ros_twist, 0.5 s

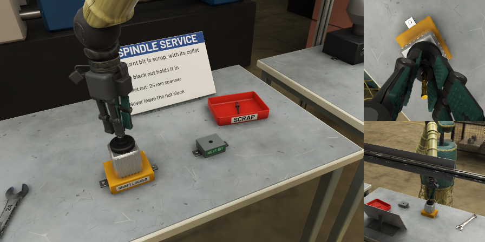R 704 -103 175, 0 1 -100, 31 -95 0, 21. Base. Camera 203 180 568, 58 -57 -58, -73 -68 -5

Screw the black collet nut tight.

twist: {linear: {x: 0.000, y: 0.000, z: 0.002}, angular: {x: 0.00, y: 0.00, z: 0.26}}
gripper: {position: 0.036}
cmd_vel: {linear: {x: 0.000, y: 0.000}, angular: {z: 0.000}}
